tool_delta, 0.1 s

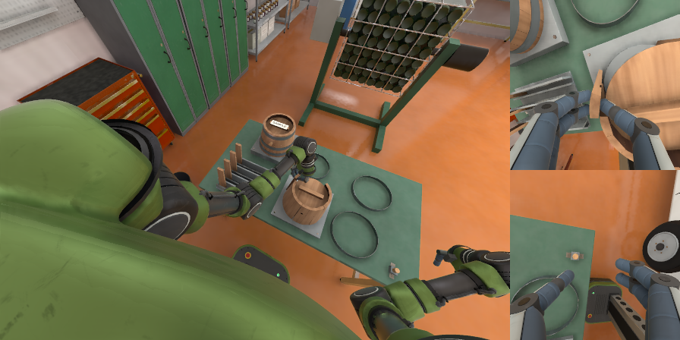R 693 739 -12, 11 94 -33, -26 -30 -92, 59, tips 0 -39 145, 12 37 146, -12 37 146. L 225 802 433, -12 98 15, 62 19 -76, 8, tips 0 13 144, 12 -12 146, -12 -12 146. Base. Camera 1003, 0 86 51, 100 0 0

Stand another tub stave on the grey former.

R500500500500500500501t500500500i500500500m500500500 L499509502500500501492t500489496i500509497m500509496 B500500500
